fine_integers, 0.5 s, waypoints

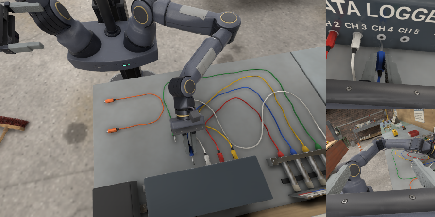R 318 -101 1195, -7 100 -7, 97 5 -22, 110. L 651 302 920, 81 7 -59, 8 -100 0, 14. Camera 737 206 1495, -40 3 -91, 11 99 -2
31797,-10140,119532,-13159,-11297,-9680,11000,65142,30246,91986,-27617,-1135,-14117,1362

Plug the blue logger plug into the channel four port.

31727,-10113,119537,-13153,-11299,-9681,11000,65756,30280,91527,-27723,-1042,-13945,0
